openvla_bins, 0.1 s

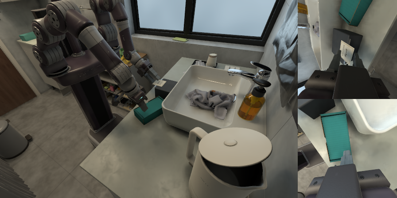R -21 44 676, 37 63 68, 61 39 -69, 0. L 42 -117 867, 70 71 8, -49 41 77, 40. Base. Camera 559, -7 -76 -64

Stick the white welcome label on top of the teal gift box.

128 128 128 128 128 128 0 128 128 128 128 128 128 43 128 128 128
